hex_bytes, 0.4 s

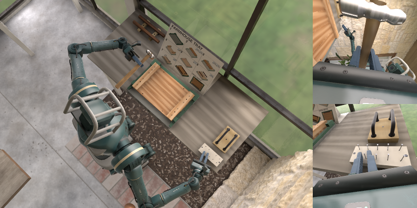R 199 1709 163, 39 38 84, 90 0 -43, 13. L -191 1530 698, 60 -12 -79, -25 -97 -4, 23. Base. Camera 1744, -6 96 28, 100 6 0

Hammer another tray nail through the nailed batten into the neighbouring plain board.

7F77FE8047F87F37E9FFF800800800800800800FDA800800800
